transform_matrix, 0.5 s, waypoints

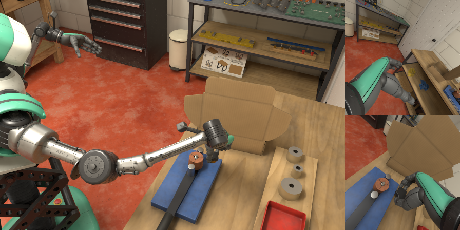R 594 -505 138, -1 0 -100, 78 62 -1, 31, tips 21 24 124, 23 70 126, 5 71 125, -10 43 56, -22 41 51. L 427 217 222, 28 -85 -45, -91 -38 14, 96, tips 15 12 123, 21 -106 124, 4 -106 125, -13 -107 122, -28 -104 102. Base. Camera 123 -1019 891, 39 65 -65, 86 -51 1
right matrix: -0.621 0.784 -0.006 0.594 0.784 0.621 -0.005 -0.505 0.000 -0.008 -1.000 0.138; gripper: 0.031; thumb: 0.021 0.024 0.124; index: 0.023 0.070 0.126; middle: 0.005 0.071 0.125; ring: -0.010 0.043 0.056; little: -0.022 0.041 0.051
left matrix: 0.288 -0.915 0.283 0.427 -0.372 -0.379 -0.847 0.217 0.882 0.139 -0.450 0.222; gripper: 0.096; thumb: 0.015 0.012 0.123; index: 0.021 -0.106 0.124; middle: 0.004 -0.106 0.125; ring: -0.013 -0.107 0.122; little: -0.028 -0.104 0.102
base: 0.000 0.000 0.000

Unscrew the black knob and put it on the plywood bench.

right matrix: -0.057 0.998 -0.011 0.619 0.998 0.057 -0.007 -0.569 -0.006 -0.011 -1.000 0.119; gripper: 0.017; thumb: 0.021 0.041 0.120; index: 0.022 0.062 0.124; middle: 0.006 0.064 0.123; ring: -0.010 0.043 0.055; little: -0.021 0.041 0.051
left matrix: 0.288 -0.915 0.283 0.427 -0.372 -0.379 -0.847 0.217 0.883 0.139 -0.449 0.222
